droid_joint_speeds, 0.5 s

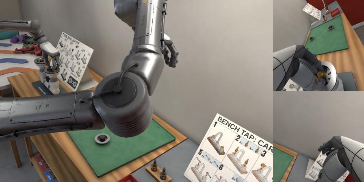R joints 89 55 -49 89 -110 94 -131, 666 -140 490, 0 0 -100, 100 0 0, 104, tips 9 -10 133, 25 112 135, 7 113 135, -11 113 131. L joints -19 88 13 101 118 -62 -57, 438 590 193, -1 0 -100, -60 80 1, 20, tips 16 -32 134, 26 -67 135, 7 -69 135, -11 -47 61. Torso joints 846. Base. Camera 239 -785 843, 42 75 -51, 88 -46 5

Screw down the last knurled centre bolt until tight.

[0.00, -0.01, 0.01, 0.00, -0.01, 0.01, 0.00, 0.00, 0.000, 0.000, 0.000, 0.000, 0.000, 0.000, 0.000, 0.000, 0.000, 0.000, 0.000, 0.000, -0.79, 0.04, 0.30, 0.58, -1.53, 0.82, 2.45, 0.79, 0.000, 0.000, 0.000, 0.000, -0.006, 0.000, 0.000, -0.002, 0.000, 0.000, 0.006, 0.021, -0.002, 0.000, 0.000, 0.000]
